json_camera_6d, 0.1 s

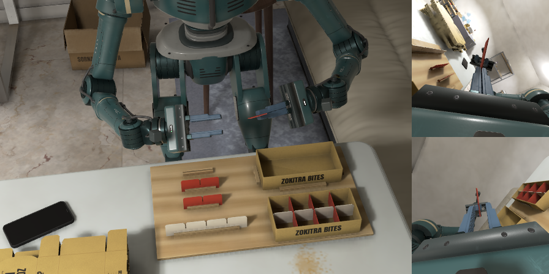R 27 -29 1634, 98 -10 -17, 9 99 -9, 26. L 137 -55 1664, -91 27 -33, -27 -96 -3, 0. Base. Camera 1301, -4 -74 -67
{"right": {"position": [0.027, -0.029, 1.634], "rotation": [-0.177, -0.075, -0.981, 0.090, 0.992, -0.092], "gripper": 0.026}, "left": {"position": [0.137, -0.055, 1.664], "rotation": [0.325, -0.063, -0.944, -0.273, -0.962, -0.030], "gripper": 0.000}, "base": [0.000, 0.000, 0.000]}

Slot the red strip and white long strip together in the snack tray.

{"right": {"position": [0.011, -0.010, 1.627], "rotation": [-0.046, -0.171, -0.984, 0.050, 0.984, -0.173], "gripper": 0.026}, "left": {"position": [0.152, -0.055, 1.667], "rotation": [0.272, -0.026, -0.962, -0.410, -0.908, -0.091], "gripper": 0.000}, "base": [0.000, 0.000, 0.000]}
